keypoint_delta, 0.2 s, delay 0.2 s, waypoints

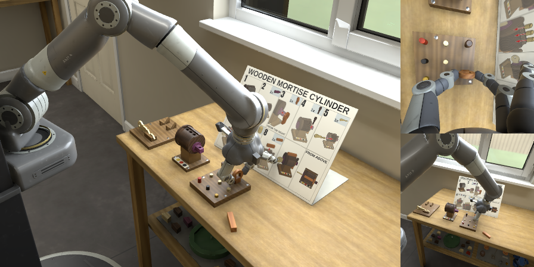R 116 745 989, 0 95 32, 79 -19 58, 32, tips 0 -30 176, 30 117 163, 0 26 178, -30 117 163. Camera 1597, 0 52 85, 100 0 0

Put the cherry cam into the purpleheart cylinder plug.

R500481500511497508489502491t500510497i500487508m500486496r500487508
